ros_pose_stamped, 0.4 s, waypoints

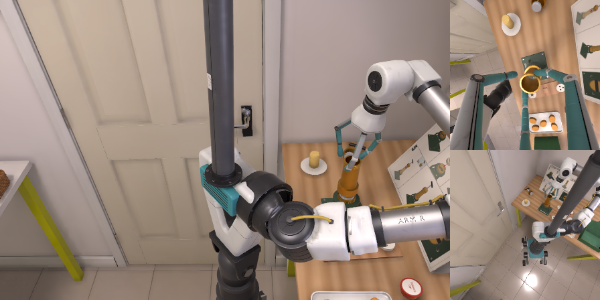R 375 -74 236, -2 20 -98, 10 -97 -20, 45, tips 0 -26 199, 27 14 200, -26 16 200. Base. Camera -338 -556 985, 40 65 -65, 81 -58 -7
pose: {position: {x: 0.3748, y: -0.0744, z: 0.2363}, orientation: {x: -0.994, y: -0.050, z: 0.006, w: 0.102}}
gripper: {position: 0.0452}
thumb: {thumb_x: 0.0000, thumb_y: -0.0263, thumb_z: 0.1992}
index: {index_x: 0.0269, index_y: 0.0139, index_z: 0.2002}
middle: {middle_x: -0.0260, middle_y: 0.0160, middle_z: 0.2003}
base: {forward: 0.0000, left: 0.0000, turn_left: 0.000}

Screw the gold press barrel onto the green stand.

pose: {position: {x: 0.3764, y: -0.0780, z: 0.2375}, orientation: {x: -0.993, y: -0.061, z: 0.007, w: 0.104}}
gripper: {position: 0.0297}
thumb: {thumb_x: 0.0000, thumb_y: -0.0269, thumb_z: 0.2000}
index: {index_x: -0.0067, index_y: 0.0068, index_z: 0.1897}
middle: {middle_x: 0.0055, middle_y: 0.0091, middle_z: 0.1902}
base: {forward: 0.0000, left: 0.0003, turn_left: 0.000}
